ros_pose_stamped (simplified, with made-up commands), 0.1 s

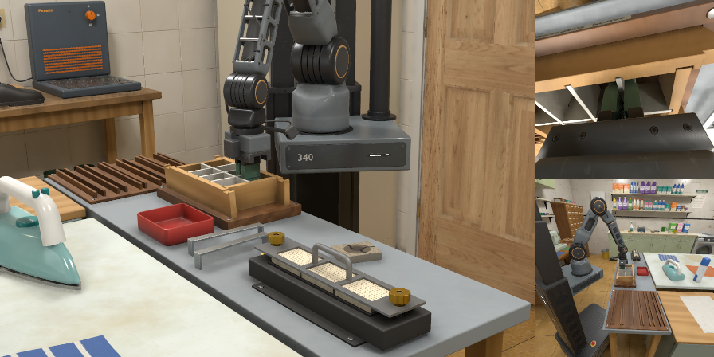R 344 -183 51, 1 -1 -100, 84 54 0, 5. Base. Camera 1791 -193 460, -96 3 -27, 4 100 -2
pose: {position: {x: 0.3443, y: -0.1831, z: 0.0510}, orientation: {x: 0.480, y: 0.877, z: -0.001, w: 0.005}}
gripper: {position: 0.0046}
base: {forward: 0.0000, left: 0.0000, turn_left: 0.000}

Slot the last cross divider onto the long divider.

pose: {position: {x: 0.3446, y: -0.1833, z: 0.0504}, orientation: {x: 0.480, y: 0.877, z: -0.001, w: 0.006}}
gripper: {position: 0.0000}
base: {forward: 0.0002, left: 0.0000, turn_left: 0.000}
